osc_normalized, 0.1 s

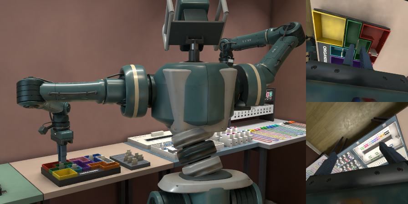R 385 -288 316, 0 0 -100, 0 100 0, 110. L 302 454 69, 0 0 -100, 92 39 0, 16. Base. Camera -1175 444 516, 96 -24 -15, -24 -97 0

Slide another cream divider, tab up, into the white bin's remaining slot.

[0.000, 0.000, 0.000, 0.000, 0.000, 0.000, -1.00, 0.022, -0.082, 0.006, 0.000, 0.000, 0.000, 0.70, 0.000, 0.000, 0.000]
